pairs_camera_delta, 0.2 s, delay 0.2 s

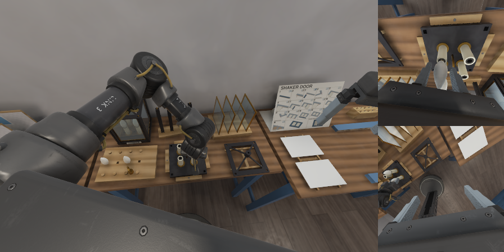R 392 -5 342, 0 62 79, 97 19 -15, 110. L 27 141 702, 5 33 94, -98 -15 10, 45. Base. Head 14 52. Camera 773, 0 -62 -79

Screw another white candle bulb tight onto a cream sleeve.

R: position x=+1 y=+0 z=+1 rotation rx=+0.0 ry=-0.1 rz=+0.0 | L: position x=+2 y=-2 z=+0 rotation rx=+0.4 ry=-33.7 rz=-43.2 | base forward=+0 left=+0 turn_left=+0.0
